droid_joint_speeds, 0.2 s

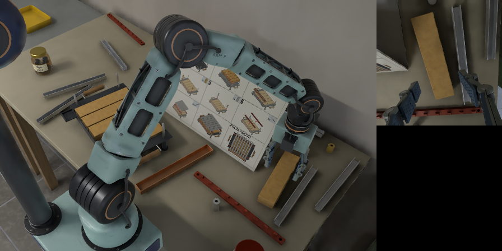R joints -2 37 -35 97 25 54 -53, 502 -199 115, 0 1 -100, 18 -98 0, 77. Torso joints 415. Base. Camera -160 -428 963, 51 47 -72, 68 -73 1

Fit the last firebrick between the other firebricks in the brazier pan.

[-0.01, 0.06, 0.05, 0.08, 0.04, -0.13, 0.00, 0.44, 0.000, 0.000, 0.000, 0.00]
